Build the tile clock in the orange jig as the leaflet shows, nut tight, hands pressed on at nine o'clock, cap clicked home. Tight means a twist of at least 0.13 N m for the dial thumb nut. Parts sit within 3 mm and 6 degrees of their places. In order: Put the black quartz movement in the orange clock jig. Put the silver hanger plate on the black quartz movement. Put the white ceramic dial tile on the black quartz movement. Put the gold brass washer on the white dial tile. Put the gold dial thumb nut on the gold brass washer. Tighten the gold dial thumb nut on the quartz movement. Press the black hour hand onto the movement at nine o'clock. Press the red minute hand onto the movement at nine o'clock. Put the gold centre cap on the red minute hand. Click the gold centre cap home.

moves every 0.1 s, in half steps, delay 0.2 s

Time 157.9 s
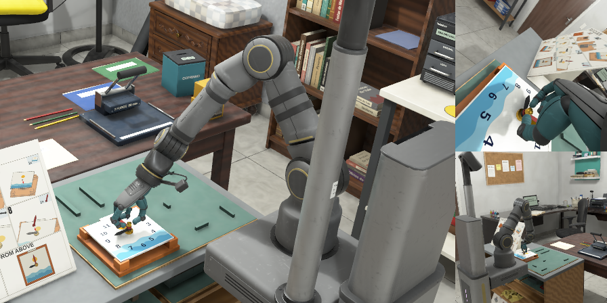C529 R467727557500600500416500446008t514524590i515554592m505536560e534619563

R500482503m500500501
R502486501497500500500
hold
hold
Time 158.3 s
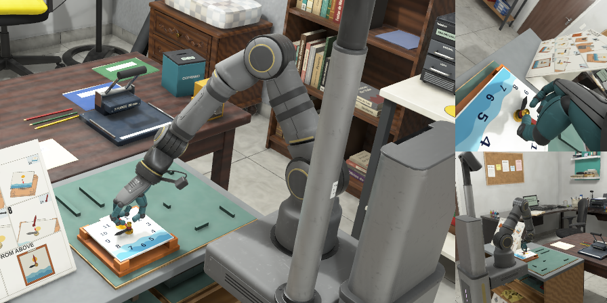C529 R466725558500600500416500446008t514524590i515554592m505536562e535617562

hold
hold
R499500502503500500500t500505500i501495500
hold
Ri501495500
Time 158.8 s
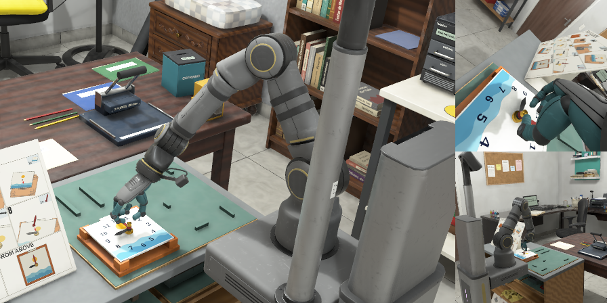C529 R467725557500600499416499446008t514524590i515554592m505536562e535617562

R500500500i500495500
R502504501i500495500
R502508501t500502500i500495499
R502510501t500503500i501496499e492506501
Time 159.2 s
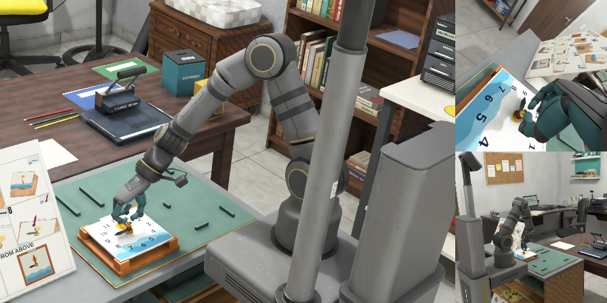C529 R466725557500600501416500446000t515529590i515547592m505536562e535617562

R500512500t500504500
R502514501t500504500
R502516501t500503501
R502518501t500503501
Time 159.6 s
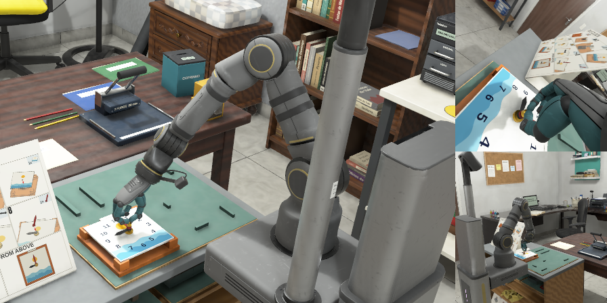C529 R466726557500600500416500446000t515532590i516543591m505536562e534618562

R502520501
hold
hold
hold
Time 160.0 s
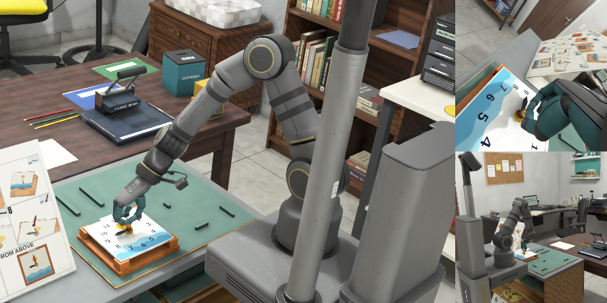C529 R466726557499600501416500446000t514534589i516544590m505536562e534618562

R500506500t500495502i499506502
R500492503t500487503i498513502
R499474502t500480501i497520501
R503454502t499473500i496522499
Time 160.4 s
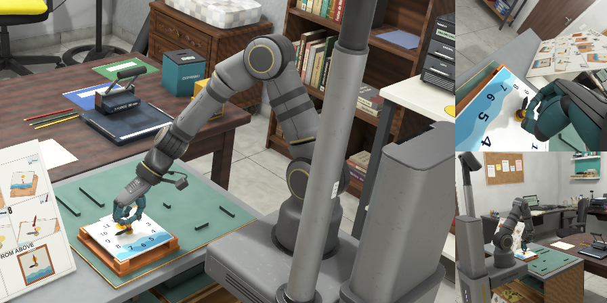C529 R466726557500600500416500446000t514532589i516548591m505536562e534618562

R509438504t498481501i498517501
R519434512t498488505i499511505
R535432524t500495505i500506505
R551432536498500499500t500498503
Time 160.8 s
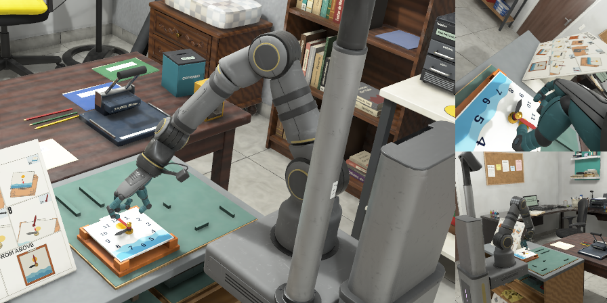C529 R467718558500600501416500446035t513506592i513572593m505536562e538613557

R563434543t500500501
R568438546
R560448540
R547458533
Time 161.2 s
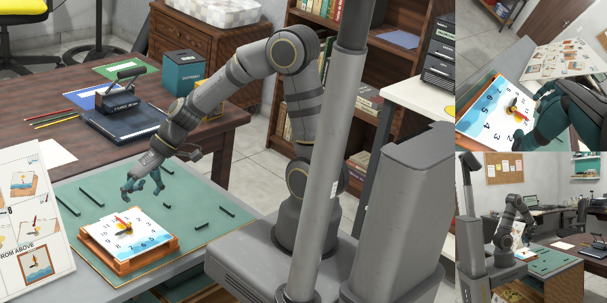C529 R476708564500600500416500446038t513504596i513574596m505536562e546608551

R530474520
R516486512
hold
hold
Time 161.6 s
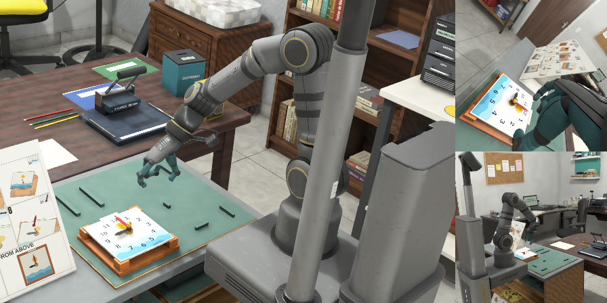C529 R482703568500600500416500446038t513505596i513574596m505536562e551606548

hold
hold
hold
hold
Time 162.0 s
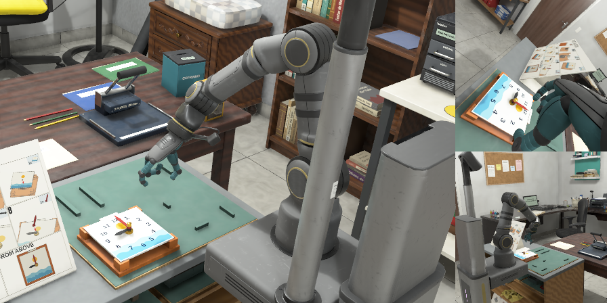C529 R482702568500600500416500446038t513505596i513574596m505536562e551606548

hold
hold
hold
hold
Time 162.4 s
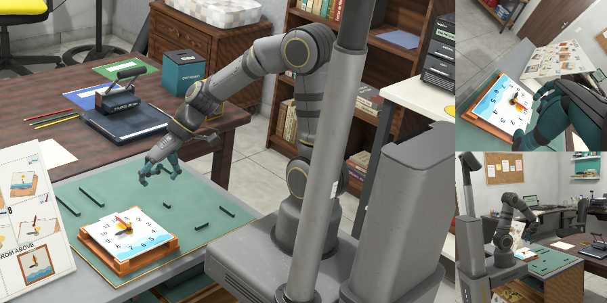C529 R482702568500600500416500446038t513505596i513574596m505536562e551606548

done
